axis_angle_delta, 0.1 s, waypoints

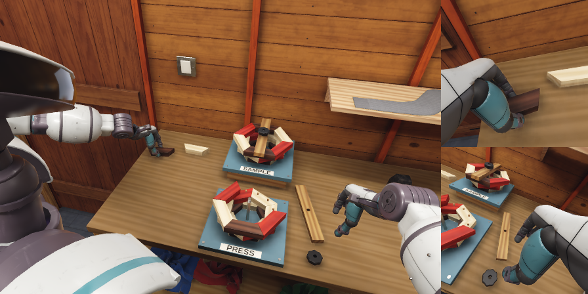R 645 -314 181, -11 23 -97, 91 42 0, 39, tips 22 17 153, 21 99 154, 8 54 93. L 669 509 23, 20 -28 -94, -81 -58 0, 20, tips 22 -30 153, 22 -86 155, 9 -54 93. Base. Camera 3 -376 839, 63 49 -60, 62 -78 1

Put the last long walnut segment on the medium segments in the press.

right position: 0.0 0.1 0.0; gripper: 3.9; thumb: 0.0 0.0 0.0; index: 0.1 0.1 0.0; middle: 0.1 0.0 0.0
left position: -0.1 -0.1 1.2; rotation: 0.40 -0.04 -0.91 0.8; gripper: 0.3; thumb: 0.2 -2.3 -0.6; index: 0.4 2.2 -0.6; middle: 0.0 0.1 -0.4
base: 0.0 0.0 0.0
